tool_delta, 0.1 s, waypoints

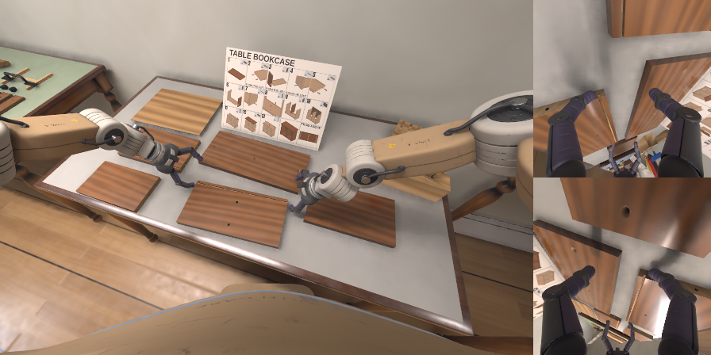R 93 593 347, -28 87 41, -23 35 -91, 80, tips 0 -49 146, 0 48 147. L -249 591 432, 44 87 22, 22 -34 91, 80, tips 0 48 147, 0 -48 147. Base. Head 1 55. Camera 630, 0 83 56, 100 0 0

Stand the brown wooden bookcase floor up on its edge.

R489500505500500500501t500500500i500501500 L489500504499500501501t500500500i500500500 B500500500
